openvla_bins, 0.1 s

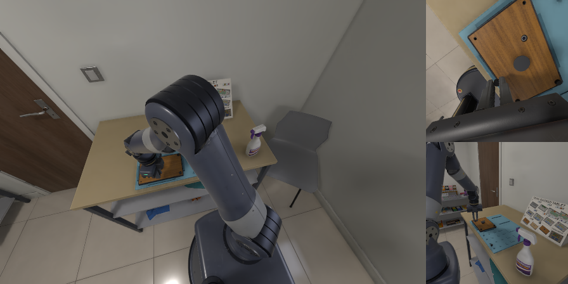R -247 145 667, 1 64 77, 3 -77 63, 12. Base. Camera 675, 0 -63 -77

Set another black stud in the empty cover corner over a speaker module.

111 131 127 128 128 128 15 128 128 128
